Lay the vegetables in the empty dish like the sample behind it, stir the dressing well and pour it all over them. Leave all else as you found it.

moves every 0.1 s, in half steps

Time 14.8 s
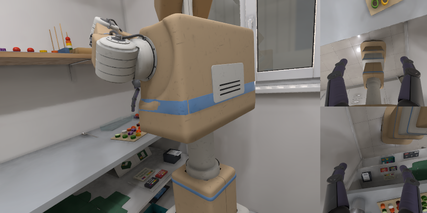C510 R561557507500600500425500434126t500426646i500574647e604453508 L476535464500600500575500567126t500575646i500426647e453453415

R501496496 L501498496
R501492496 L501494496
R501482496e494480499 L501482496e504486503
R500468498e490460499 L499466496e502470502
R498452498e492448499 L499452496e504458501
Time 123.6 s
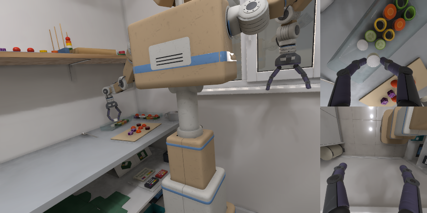C510 R643528442500600500419500558126t500426646i500574647e652421402 L400575582509600504592490539029t500523646i500477646e442503538

L502496497
hold
hold
L499508497
L499522497
L499538497
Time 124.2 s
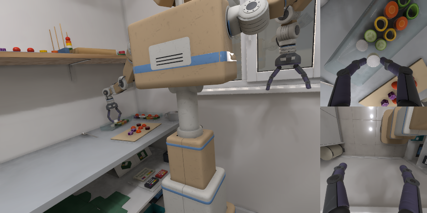C510 R643528442500600500419500558126t500426646i500574647e652421402 L400578582509599504592490539029t500523646i500477646e442503538

L499548497
L501542498
L501532498
L501514498
hold
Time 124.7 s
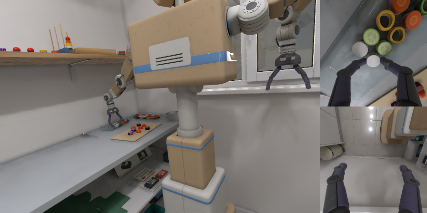C510 R643528442500600500419500558126t500426646i500574647e652421402 L400587582509599504591490539029t500523646i500477646e438499539

hold
hold
Lt500496499i500505499
Lt500499500i500502500
Lt500501500i500499500
Lt500503500i500497500
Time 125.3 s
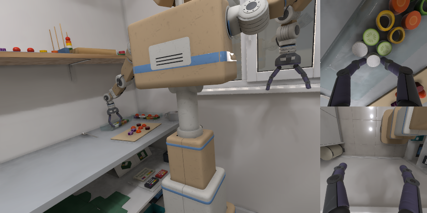C510 R643528442500600500419500558126t500426646i500574647e652421402 L400587582509599504592490539032t500524646i500475647e439499539

hold
hold
Lt500501500
L499492497t500501500
L499486497
L499470497
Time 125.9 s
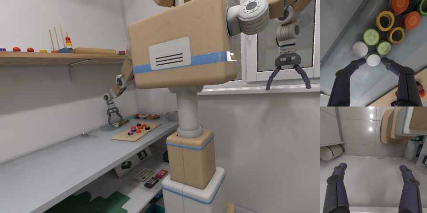C510 R643528442500600500419500558126t500426646i500574647e652421402 L400586582509599504592490539037t500527646i500473647e439499539

L503452495
L518436491500502500500
L540430484
L576454477499504502500
L607482471498506503500
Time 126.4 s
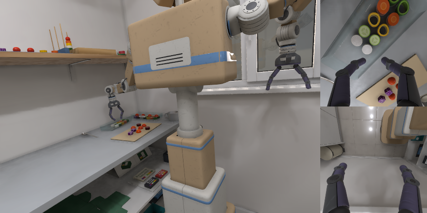C510 R643528442500600500419500558126t500426646i500574647e652421402 L408573580508600504592491538037t500527646i500473647e448510533

L621500464496508502500
L623502463497506501500
L623504463497506501500e515542421
L617504464497506501500e515532433
L592504468498506499500e508518452
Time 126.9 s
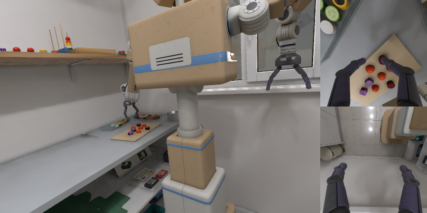C510 R643528442500600500419500558126t500426646i500574647e652421402 L439573571504600502595495532037t500527646i500473647e453523513

L559502477e504508473
L531500487e503504488
L512500493498500499500
hold
L498498499
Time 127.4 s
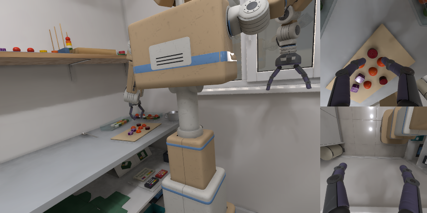C510 R643528442500600500419500558126t500426646i500574647e652421402 L447574568505600502595495531037t500527646i500473647e453524509

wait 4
L498498499
hold
L498498499
hold
L498498499
L498500499t500504500i500496500
L498510499
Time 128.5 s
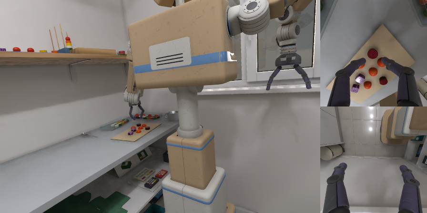C510 R643528442500600500419500558126t500426646i500574647e652421402 L447574569505600501595495531039t500528646i500473647e454524509

L499522497
L499538497
L499550497
L499546497
L499532497
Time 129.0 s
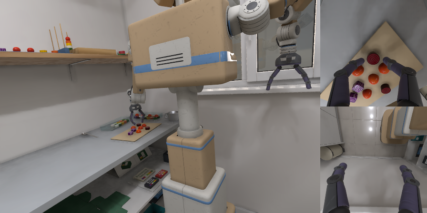C510 R643528442500600500419500558126t500426646i500574647e652421402 L447584569506600501595494531045t500531646i500470647e464526511

L498516496
hold
hold
hold
Lt500495500i500506500
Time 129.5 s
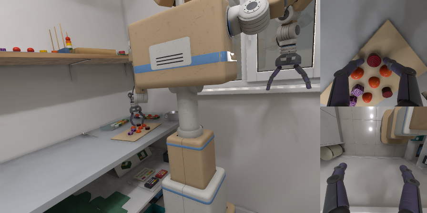C510 R643528442500600500419500558126t500426646i500574647e652421402 L447587568505600501595495531044t500531646i500470647e466527511

hold
Lt500495500
Lt500495500i500506500
Lt500495500i500506500
Lt500499499i500502499
Lt500496498i500507497
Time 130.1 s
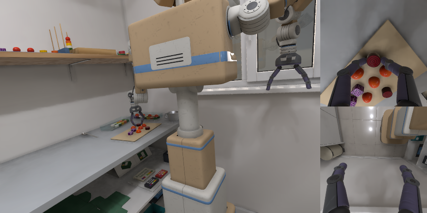C510 R643528442500600500419500558126t500426646i500574647e652421402 L447586568505600501595495531032t500525646i500476647e466527511

Lt500495498
L500494500i500507498
L500476500
L494456498
L472442498
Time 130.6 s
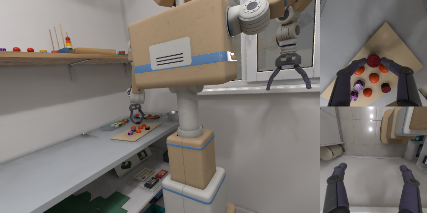C510 R643528442500600500419500558126t500426646i500574647e652421402 L446581568505600502595495531031t500524646i500477646e461526510

L446440502501500498500
L412460508501500496500
L388484511501500496500
L376496512
L371498511501500498500
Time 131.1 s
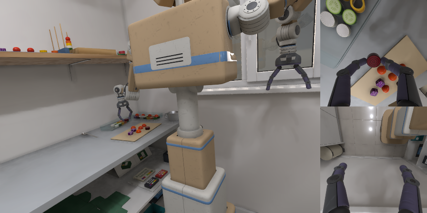C510 R643528442500600500419500558126t500426646i500574647e652421402 L421574571508600502595492531031t500524646i500477646e452521518

L371500508501500498500
L379500507501500498500
L406500506501500498500
L439498504
L467498502
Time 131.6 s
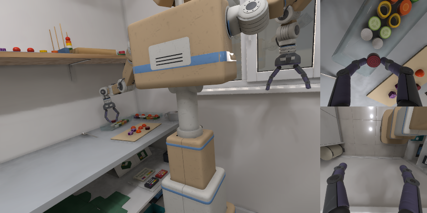C510 R643528442500600500419500558126t500426646i500574647e652421402 L397575573511599503595489531031t500524646i500477646e442508533

L486496500
L497498498502500501500
hold
hold
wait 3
L502496497
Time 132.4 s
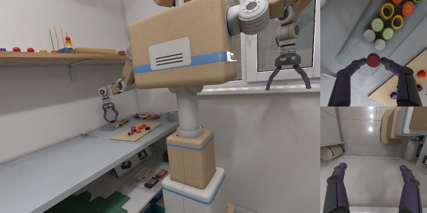C510 R643528442500600500419500558126t500426646i500574647e652421402 L396575573510599503595489531031t500524646i500477646e441506533

L502494497
hold
hold
hold
L499508497
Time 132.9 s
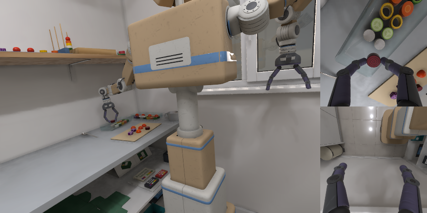C510 R643528442500600500419500558126t500426646i500574647e652421402 L396575573510599503595490531031t500524646i500477646e441507533

L499522497
L499538497
L499550497
L499546497
L498530499
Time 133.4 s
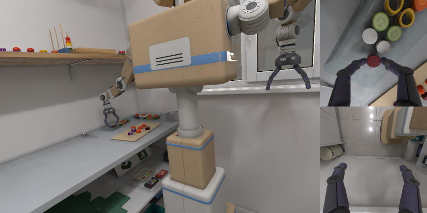C510 R643528442500600500419500558126t500426646i500574647e652421402 L396586573510599503595489531031t500524646i500477646e440504535

L499514497
hold
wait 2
Lt500497499i500503499
Lt500499500i500501500
L501496498t500502500i500498500
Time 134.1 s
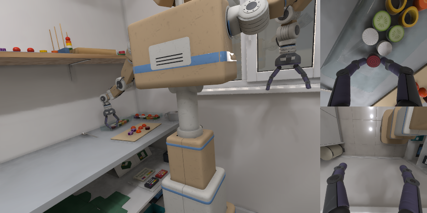C510 R643528442500600500419500558126t500426646i500574647e652421402 L396587573510599503595489531032t500525646i500476647e439503535

Lt500503500i500498500
Lt500502500
L499496497500502500500
L499494497i500499500
L499490497
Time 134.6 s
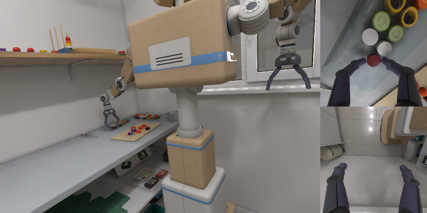C510 R643528442500600500419500558126t500426646i500574647e652421402 L396587573510599503595490530037t500527646i500474646e439503535

L501478496
L501460496
L511444491499506502500
L529430483499516504500
L561442471501534506500
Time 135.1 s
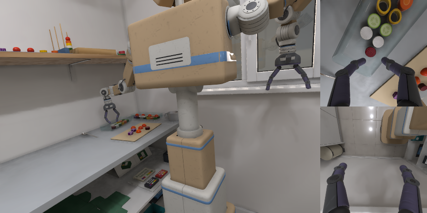C510 R643528442500600500419500558126t500426646i500574647e652421402 L399574571507600503597492522037t500527646i500473646e443509531

L594470458502554508500
L615494448500566510500
L622502443499570512500
L622502443498570511500
L623502441496570509500
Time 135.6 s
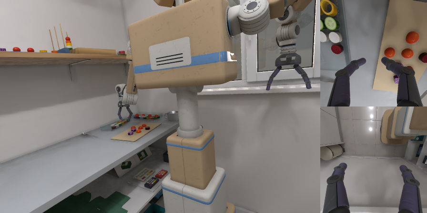C510 R643528442500600500419500558126t500426646i500574647e652421403 L428573558497600501594503465037t500527646i500473646e451525502

L618502445493570510500
L619502443492570512500
L619502443490570510500
L615502445490568508500
L600502452491560506500
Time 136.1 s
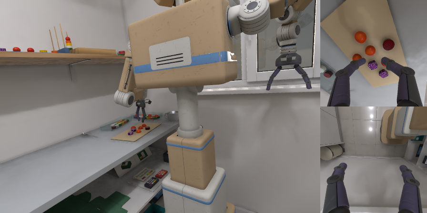C510 R643528442500600500419500558126t500426646i500574647e652421403 L459574544486599499556507417037t500527646i500473646e447524485

L574502463492544504500
L545500477493528503500
L520500489497514501500
hold
L499498497
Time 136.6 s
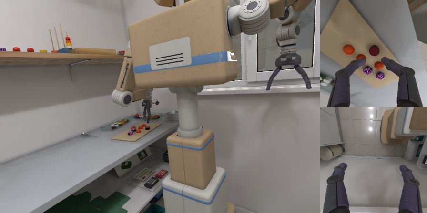C510 R643528442500600500419500558126t500426646i500574647e652421403 L467574540483599499540505408037t500527646i500473646e443523485

hold
hold
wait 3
L496500502
hold
hold
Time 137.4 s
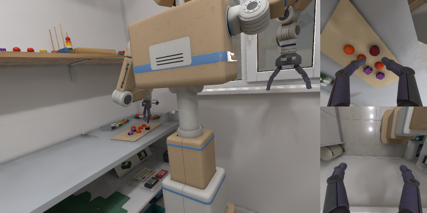C510 R643528442500600500419500558126t500426646i500574647e652421402 L467574541484599498540505408037t500527646i500473646e444523485

hold
L498510499t500504500i500496500
L497524498
L496542499
L496550502
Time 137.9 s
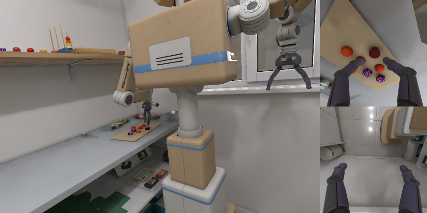C510 R643528442500600500419500558126t500426646i500574647e652421402 L467579541484599498540505408044t500531646i500470647e446524483

L497544501
L498532499
L498516499
hold
hold
Lt500495500i500505500
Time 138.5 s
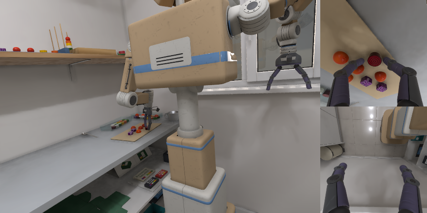C510 R643528442500600500419500558126t500426646i500574647e652421402 L467587541484599498540505408045t500531646i500470647e451525481

hold
Lt500495500i500505500
Lt500495500i500505500
Lt500495500i500505500
Lt500498500i500501500
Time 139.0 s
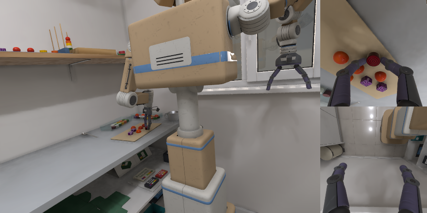C510 R643528442500600500419500558126t500426646i500574647e652421402 L467586541484599499540505408032t500524646i500475647e451525481

Lt500498499i500505499
Lt500496499i500507498
L498496499t500495499i500508498
L498474499
L492450502
L465440512500502500500
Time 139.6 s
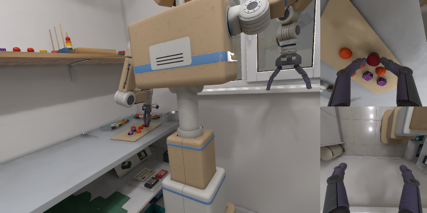C510 R643528442500600500419500558126t500426646i500574647e652421402 L466580541484599499540506408030t500524646i500476647e448524482

L432446529500504500500e483496515
L402464544502504501500
L383486553502504501500
L374498557502506501500
L369500556503506502500
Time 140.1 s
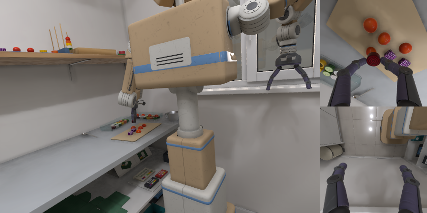C510 R643528442500600500419500558126t500426646i500574647e652421402 L439574554484599501536506407030t500523646i500476647e450526488

L369500556502506504500
L371500554502504504500
L367500557502504504500
L369500556503506502500
L371500557503506502500
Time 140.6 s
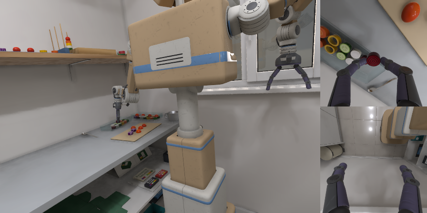C510 R643528442500600500419500558126t500426646i500574647e652421402 L406575568484599503531508405030t500523646i500476647e452524509

L377498552502506504500
L400496543504504505500
L428496531
L462498517503502502500
L484496506
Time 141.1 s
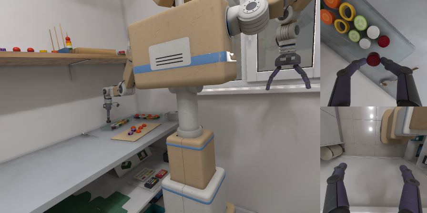C510 R643528442500600500419500558126t500426646i500574647e652421402 L386575577483598505529510405030t500523646i500476647e443513526

hold
L499496497
hold
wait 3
L502496497
hold
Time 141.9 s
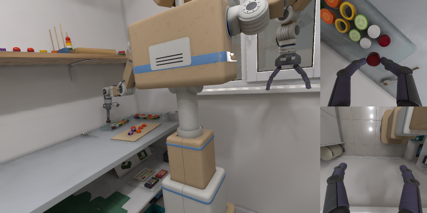C510 R643528442500600500419500558126t500426646i500574647e652421402 L386575577482598506529511405030t500523646i500476647e443513526

L501496496
hold
hold
L501508496
L501522496
L502540494
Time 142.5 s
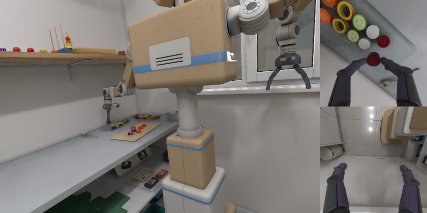C510 R643528442500600500419500558126t500426646i500574647e652421402 L386577577482598505529510405030t500523646i500476647e443513526

L499550494
L499544494
L499530497500498500500
L501514498
hold
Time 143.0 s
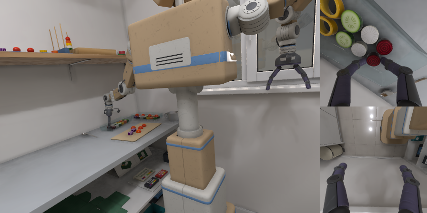C510 R643528442500600500419500558126t500426646i500574647e652421402 L386587576483598505529510405030t500523646i500476647e443512528

hold
hold
Lt500496499i500505499
Lt500499500i500502500
L499496497t500501500i500499500
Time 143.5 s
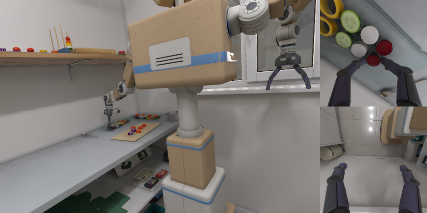C510 R643528442500600500419500558126t500426646i500574647e652421402 L386587576482598505529510405031t500524646i500476647e443512528

Lt500503500i500497500
Lt500503500i500497500
hold
Lt500502500i500499500
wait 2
L501494498
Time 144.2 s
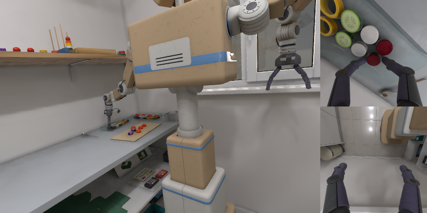C510 R643528442500600500419500558126t500426646i500574647e652421402 L386587576482598505529510405039t500528646i500473647e443512528

L499486497
L499468497t500499500
L503448495500502500500
L521434483499508502500
L544434467497516501500
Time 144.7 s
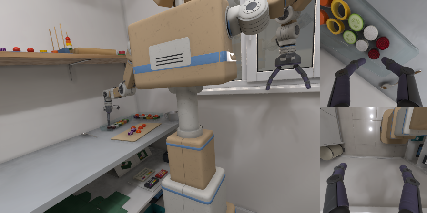C510 R643528442500600500419500558126t500426646i500574647e652421402 L388578575482598505527510404038t500527646i500473647e445515524

L575456447493528500500
L600484432490536500500
L610500425490538500500
L612502422491540499500
L609504422489540498500
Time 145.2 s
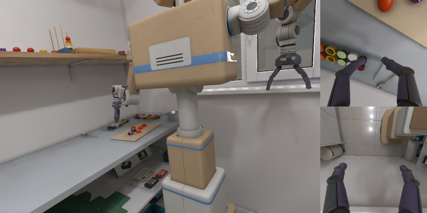C510 R643528442500600500419500558126t500426646i500574647e652421402 L412573559482598504498504400038t500527646i500473647e455527500

L610504420489540498500
L609504422489540498500e526500399
L606502427491540499500
L585502439491532499500
L557502459494520498500
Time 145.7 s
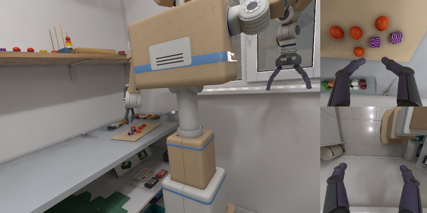C510 R643528442500600500419500558126t500426646i500574647e652421403 L438573541482598502465496406038t500527646i500473647e460526475

L530502477497512498500
L511500491
L502500497499502497500
hold
hold
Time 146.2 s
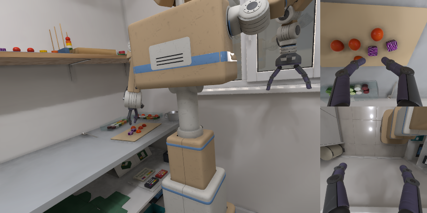C510 R643528442500600500419500558126t500426646i500574647e652421403 L443574538484599502460495409038t500527646i500473647e461526471

hold
hold
L497498501
L496500502
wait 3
L497510498500502500500t500502500i500498500
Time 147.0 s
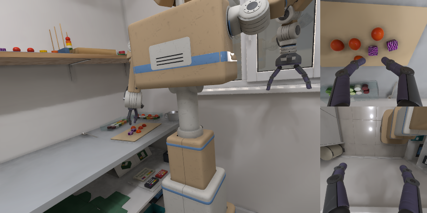C510 R643528442500600500419500558126t500426646i500574647e652421402 L442574538484599502460495409038t500527646i500473647e461526471

L496524499
L496542499500504500500
L497550501500506500500
L498546499500506500500
L497532501500506500500
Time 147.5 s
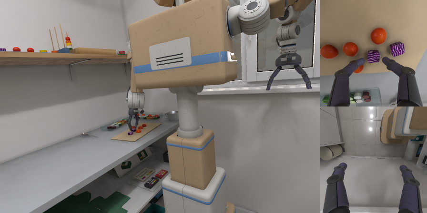C510 R643528442500600500419500558126t500426646i500574647e652421402 L442584539484599502456495410041t500529646i500471647e465527472

L498516499
hold
hold
hold
Lt500494500i500506500
hold
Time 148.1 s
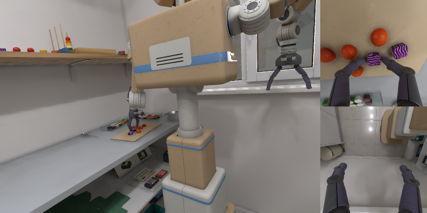C510 R643528442500600500419500558126t500426646i500574647e652421402 L442587538484599502455495411039t500528647i500472647e466527472

Lt500494500i500506500
L496498499t500494500i500506500
Lt500494500i500506500
Lt500496498i500505498
L498496499t500496498i500508497
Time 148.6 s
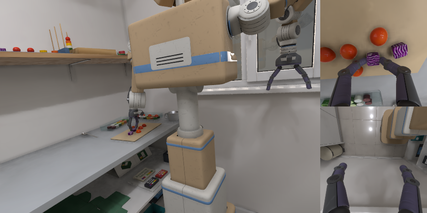C510 R643528442500600500419500558126t500426646i500574647e652421402 L442586539484599502455495411028t500521647i500477648e466527472

L498478499
L494456501500502500500t500494498i500509497
L475440512500514500500t500493498i500509498
L450440524500528500500
L420462539499546502500
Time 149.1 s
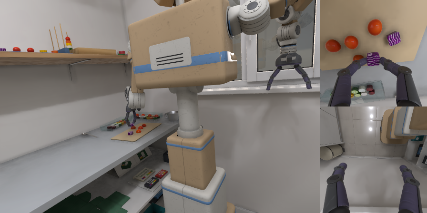C510 R643528442500600500419500558126t500426646i500574647e652421402 L437576541484599504446495416027t500521646i500478647e465527475

L398486549496560502500
L385498555497568505500
L382500555498568506500
L382500555497568508500
L383498553497568508500
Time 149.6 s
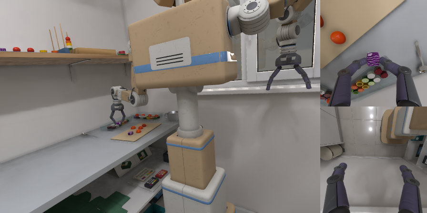C510 R643528442500600500419500558126t500426646i500574647e652421402 L409575555486598510410491458026t500521646i500478647e463529500

L382498555499568509500
L389498552500564510500
L411496541500552510500
L439496529500536507500
L467496513501520506500
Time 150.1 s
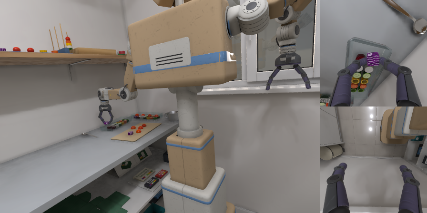C510 R643528442500600500419500558126t500426646i500574647e652421402 L385575567487598516401486506026t500521646i500478647e446520516

L487496505
L496496499502502501500
hold
hold
hold
hold
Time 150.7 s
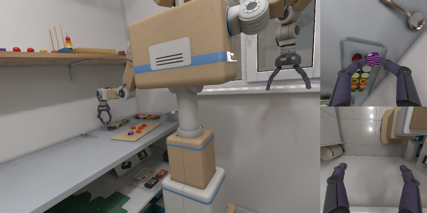C510 R643528442500600500419500558126t500426646i500574647e652421402 L383575568487598517402485510026t500521646i500478647e444519516

hold
L503496495
hold
hold
hold
L499508497
